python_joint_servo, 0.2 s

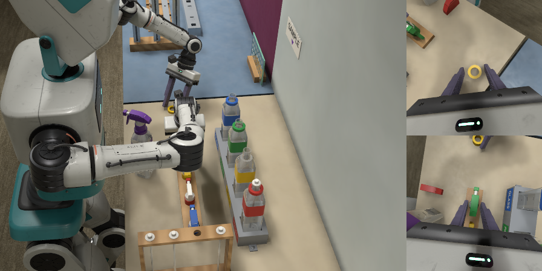R joints 82 -8 -108 78 86 -50 -2, 383 195 66, 1 36 -93, 100 -1 0, 37. L joints 81 62 -120 64 124 -77 -145, 365 447 19, -34 -34 -88, -71 70 0, 60. Torso joints 347. Base. Camera 268 -1012 1241, 11 72 -68, 99 -13 2
right.servo_j([1.433, -0.131, -1.892, 1.370, 1.501, -0.878, -0.034])
right.gripper.move(0.037)
left.servo_j([1.416, 1.085, -2.098, 1.117, 2.170, -1.338, -2.531])
left.gripper.move(0.060)
torso.move(0.347)
base.move(0.000, 0.000, 0.000)

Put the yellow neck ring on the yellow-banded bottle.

left.servo_j([1.415, 1.084, -2.098, 1.114, 2.171, -1.339, -2.533])
left.gripper.move(0.032)
